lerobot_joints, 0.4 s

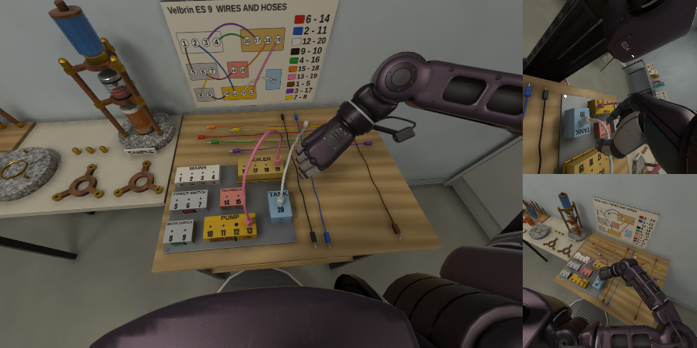R joints 109 67 -105 126 132 -64 -90, 341 -127 184, 24 22 -94, -68 74 0, 17, tips 13 18 104, 13 60 105, 5 36 62, -8 34 56, -18 33 50. Torso joints 591. Base. Head -5 57. Camera 120 -9 519, 54 -4 -84, -8 -100 0
{"j1.pos": 109.1, "j2.pos": 66.7, "j3.pos": -105.0, "j4.pos": 126.2, "j5.pos": 132.1, "j6.pos": -63.7, "j7.pos": -89.7, "grip.pos": 21, "thumb_x.pos": 12.8, "thumb_y.pos": 18.1, "thumb_z.pos": 104.2, "index_x.pos": 13.1, "index_y.pos": 59.9, "index_z.pos": 105.1, "middle_x.pos": 5.1, "middle_y.pos": 36.2, "middle_z.pos": 62.2, "ring_x.pos": -8.1, "ring_y.pos": 33.8, "ring_z.pos": 55.8, "little_x.pos": -17.7, "little_y.pos": 32.8, "little_z.pos": 50.0, "t1.pos": 591.1, "forward.pos": 0.0, "left.pos": 0.0, "turn_left.pos": 0.0, "pan.pos": -4.8, "tilt.pos": 57.3}

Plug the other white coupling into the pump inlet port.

{"j1.pos": 112.0, "j2.pos": 68.1, "j3.pos": -109.3, "j4.pos": 121.2, "j5.pos": 127.0, "j6.pos": -55.0, "j7.pos": -79.9, "grip.pos": 22, "thumb_x.pos": 12.9, "thumb_y.pos": 17.9, "thumb_z.pos": 104.2, "index_x.pos": 13.0, "index_y.pos": 60.2, "index_z.pos": 104.8, "middle_x.pos": 4.7, "middle_y.pos": 36.4, "middle_z.pos": 61.8, "ring_x.pos": -8.2, "ring_y.pos": 33.8, "ring_z.pos": 55.9, "little_x.pos": -17.5, "little_y.pos": 32.8, "little_z.pos": 50.0, "t1.pos": 589.7, "forward.pos": -0.1, "left.pos": 0.2, "turn_left.pos": 0.0, "pan.pos": -4.9, "tilt.pos": 57.2}
